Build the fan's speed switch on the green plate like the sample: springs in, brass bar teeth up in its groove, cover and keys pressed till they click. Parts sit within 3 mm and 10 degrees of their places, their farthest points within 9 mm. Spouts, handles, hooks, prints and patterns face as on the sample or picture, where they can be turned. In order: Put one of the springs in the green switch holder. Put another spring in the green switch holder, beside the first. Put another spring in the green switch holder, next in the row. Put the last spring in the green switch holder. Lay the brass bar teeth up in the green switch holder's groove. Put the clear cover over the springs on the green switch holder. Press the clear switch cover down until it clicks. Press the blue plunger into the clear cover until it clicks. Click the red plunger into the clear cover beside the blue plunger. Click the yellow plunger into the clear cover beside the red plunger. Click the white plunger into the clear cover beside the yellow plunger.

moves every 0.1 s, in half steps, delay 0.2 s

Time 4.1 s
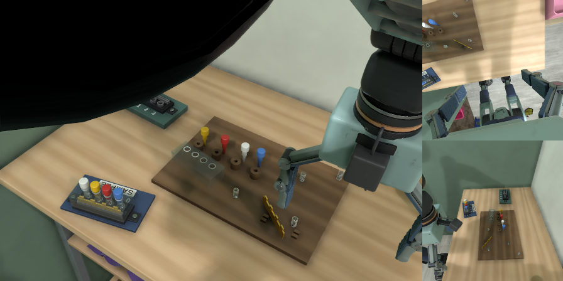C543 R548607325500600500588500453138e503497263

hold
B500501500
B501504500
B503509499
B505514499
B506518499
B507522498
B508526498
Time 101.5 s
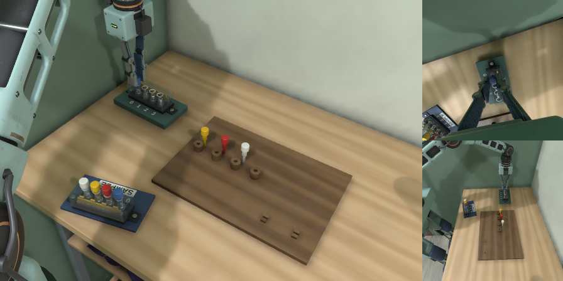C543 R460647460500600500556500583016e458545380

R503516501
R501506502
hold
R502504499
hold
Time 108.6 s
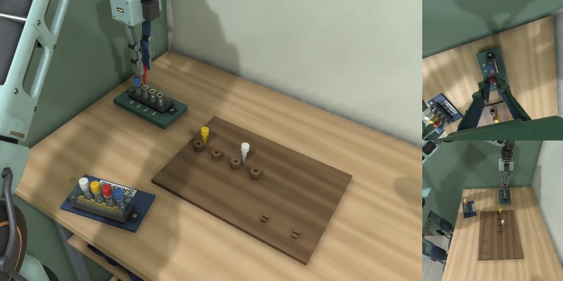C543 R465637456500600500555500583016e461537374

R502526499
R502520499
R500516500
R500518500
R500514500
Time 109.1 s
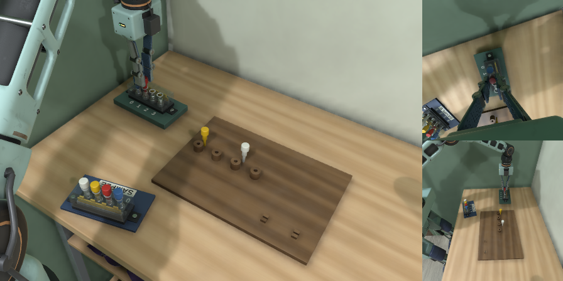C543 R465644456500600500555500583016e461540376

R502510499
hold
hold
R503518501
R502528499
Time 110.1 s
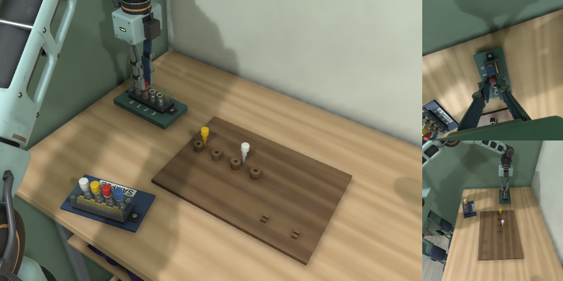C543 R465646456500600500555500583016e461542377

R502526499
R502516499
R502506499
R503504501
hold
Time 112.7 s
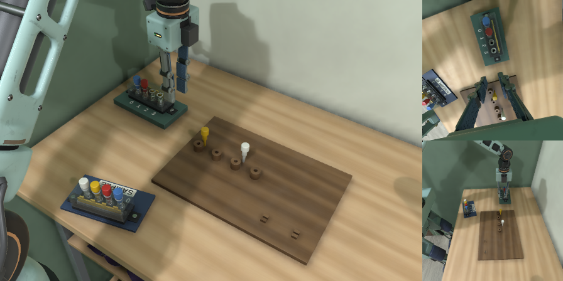C543 R487637436500600500555500583032e471524361

R557520444
R535526464
R516524482
R506514493
hold
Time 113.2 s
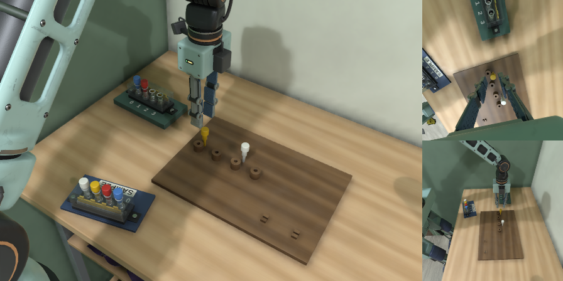C543 R503642420500600500555500583032e479520354

hold
hold
R503518501
R503532501
R502536499
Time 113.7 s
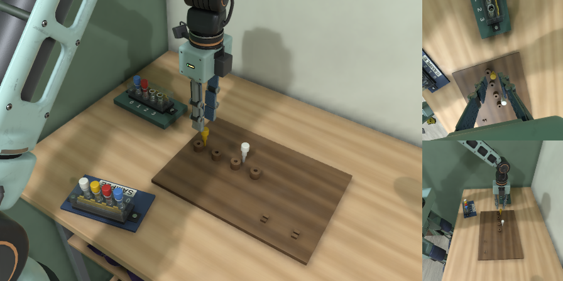C543 R503644420500600500555500583032e479521354

R500528500
R500516500
hold
hold
hold
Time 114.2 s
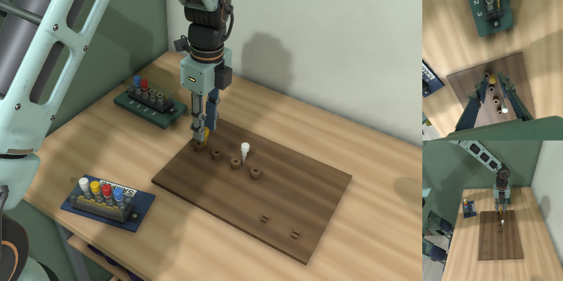C543 R504651420500600500555500583032e481525357

R500500500500500500468
hold
hold
hold
hold
hold
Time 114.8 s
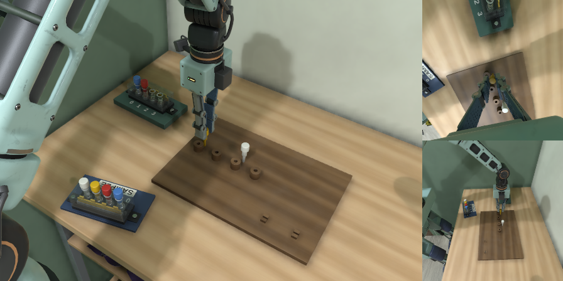C543 R504651420500600500555500583017e481524357

R500498500
R500482500
R497462503
R489440511
R481428521
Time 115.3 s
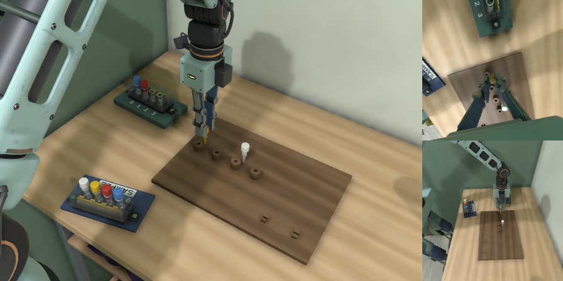C543 R504649420500600500555500583016e481524356

R463432537
R448446552
R438466565
R434486569
R432498570
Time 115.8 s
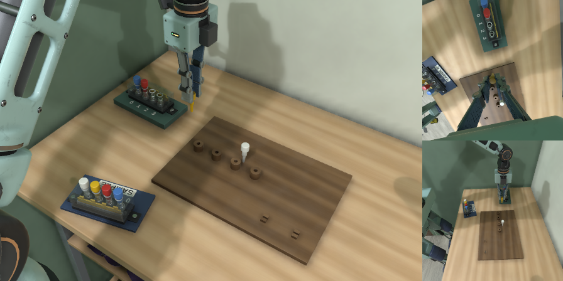C543 R496632427500600500555500583016e475519355

R432502570
R436506564
R440508560
R456512545502500499500
R471516529
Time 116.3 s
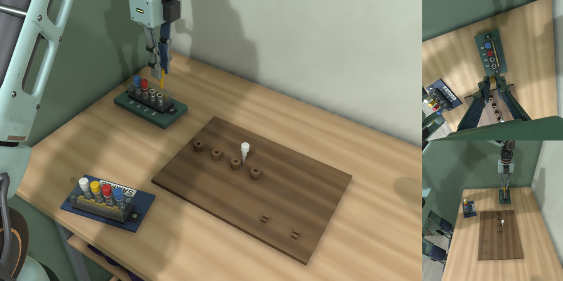C543 R477631446500600499555501583016e467528366

R488510514
hold
hold
hold
R498516501
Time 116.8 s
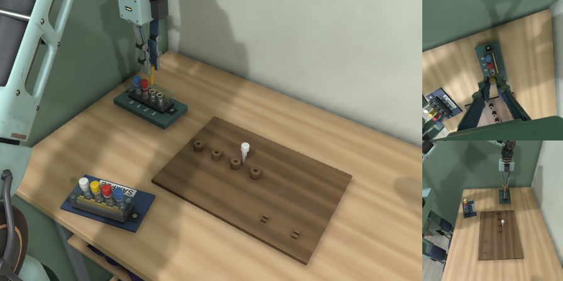C543 R470633453500600500555500583016e464533371

R499532503
R501540502
R500536500
R499530498
R499526498
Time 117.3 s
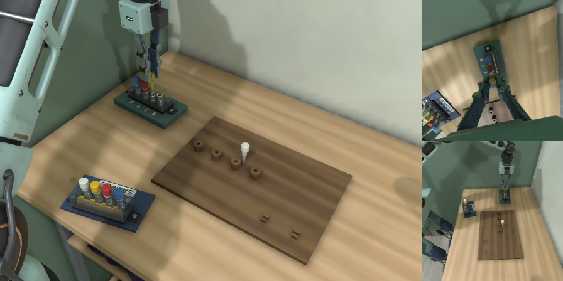C543 R470640453500600500555500583016e464535373

R500520500
R500518500
R500516500
R500512500
R500510500
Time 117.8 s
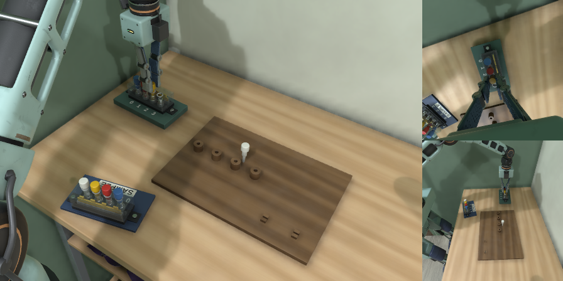C543 R470646453500600500555500583016e465538374

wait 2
R500518500
R502526499
R502534499
R500540500
R501542502
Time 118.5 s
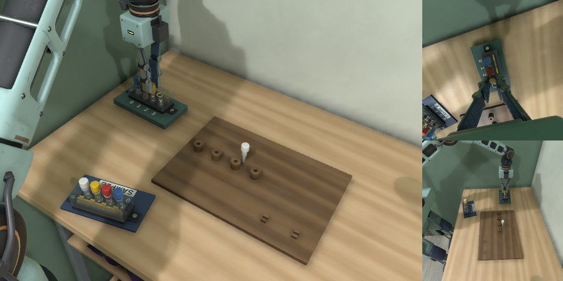C543 R470646453500600500555500583016e465539375

hold
R502536499
R502526499
R500516500
R500506500
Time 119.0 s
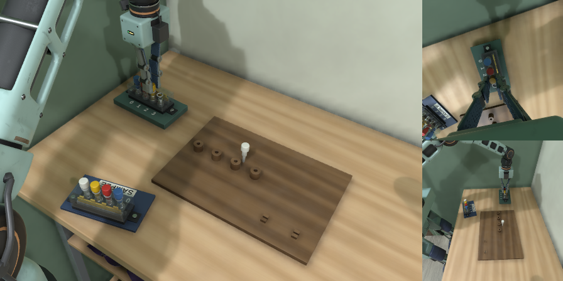C543 R470646453500600500555500583016e465539375

R500504500
hold
hold
R500504500500500500516
hold
hold
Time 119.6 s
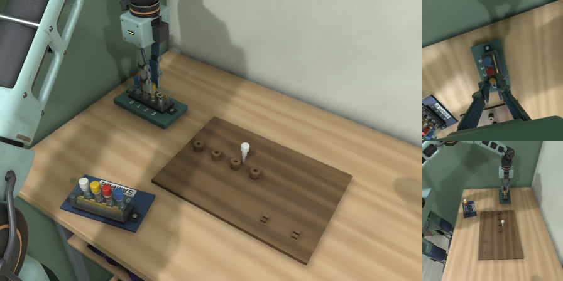C543 R470646453500600500556500583016e465539375

hold
hold
hold
R504490498
R508474494
R525470481e503474481
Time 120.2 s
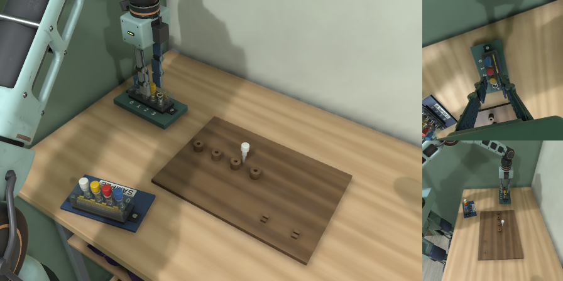C543 R470647453500600500556500583032e465539375

R550476459
R569486443
R579492434
R579496434
R581498434
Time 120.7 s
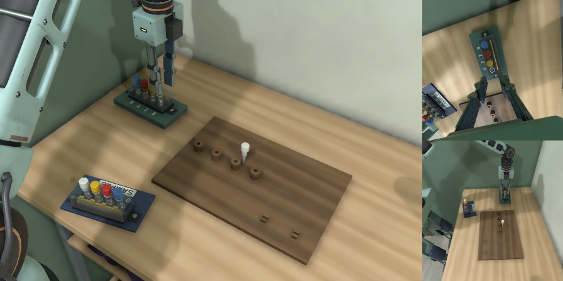C543 R480641445500600500555500583032e469531368

R579500434
R581500434
R579500434
R579500434
R577504435
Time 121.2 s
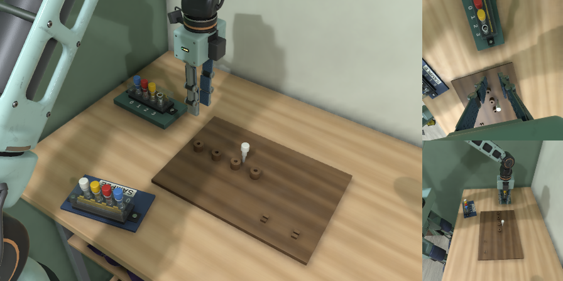C543 R502640427500600500555500583032e479523357

R574506439
R563510448
R544514464
R523514482
hold
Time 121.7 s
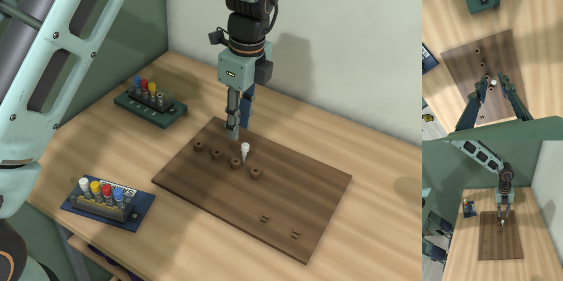C543 R523642410500600500555500583032e488521348

hold
R500500500
hold
R500508500
R500524500
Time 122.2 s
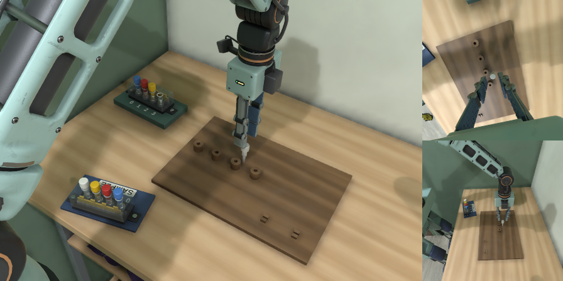C543 R526644408500600500555500583032e489522348

R500534500
R500534500
R500524500
hold
hold
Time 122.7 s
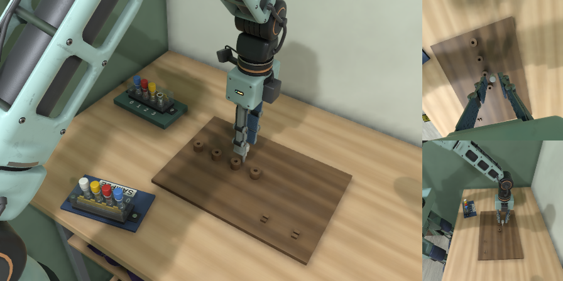C543 R526650408500600500555500583032e491525350

hold
R500500500500500500468
hold
hold
hold
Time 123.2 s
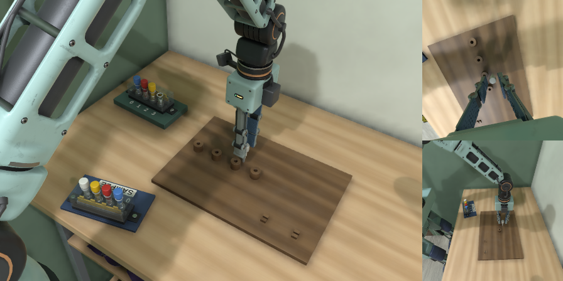C543 R526651408500600500555500583030e491525350

hold
hold
R500488500
R499470503
R492446508
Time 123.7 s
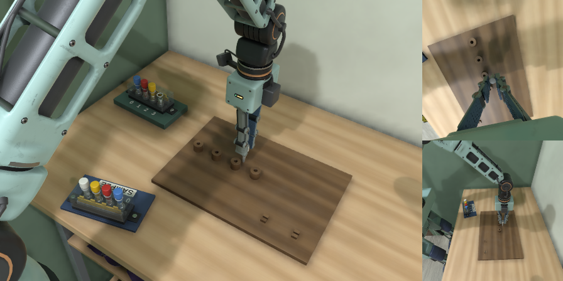C543 R526651408500600500555500583016e491525350

R479426517
R460424534
R441438551
R429462562
R422482567
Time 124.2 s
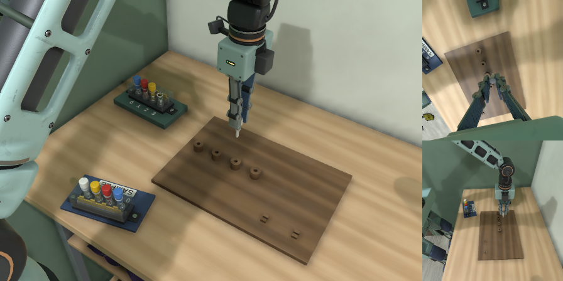C543 R521636412501600500555500583016e486519347

R420496568
R418500567
R418500567
R419502566
R422504567
